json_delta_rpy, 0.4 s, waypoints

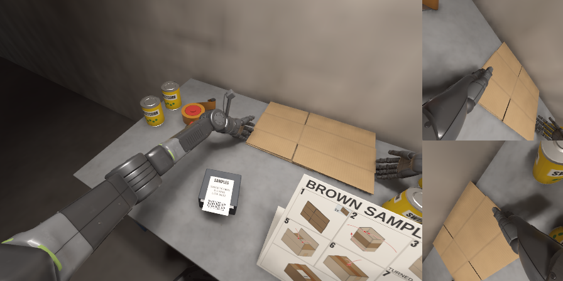R 532 -512 97, 54 77 -34, 20 -51 -84, 29, tips 56 104 74, 26 141 101, 5 155 99, -16 146 96, -40 123 85. L 608 -144 88, -16 -96 -25, -78 -3 63, 30, tips 55 -104 74, 27 -144 97, 4 -153 102, -17 -147 95, -40 -123 85. Base. Head 5 47. Camera 89 4 624, 65 6 -76, 9 -100 -1

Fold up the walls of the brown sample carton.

{"right": {"position": {"x": -10.4, "y": 41.2, "z": -1.1}, "rotation": {"roll": 2.0, "pitch": -0.3, "yaw": 0.1}, "grip": 0.27, "thumb": {"thumb_x": -1.0, "thumb_y": 0.2, "thumb_z": -0.6}, "index": {"index_x": 0.8, "index_y": 2.9, "index_z": -3.8}, "middle": {"middle_x": -2.8, "middle_y": -5.4, "middle_z": 5.4}, "ring": {"ring_x": -4.9, "ring_y": -3.7, "ring_z": 4.0}, "little": {"little_x": -0.3, "little_y": -0.7, "little_z": 0.6}}, "left": {"position": {"x": -32.7, "y": 36.3, "z": -1.6}, "rotation": {"roll": -0.2, "pitch": 1.1, "yaw": -1.3}, "grip": 0.32, "thumb": {"thumb_x": 0.0, "thumb_y": 0.0, "thumb_z": -0.1}, "middle": {"middle_x": 0.0, "middle_y": 0.9, "middle_z": 0.8}, "ring": {"ring_x": -4.0, "ring_y": 5.6, "ring_z": 5.5}, "little": {"little_x": 0.1, "little_y": 0.5, "little_z": 0.3}}}
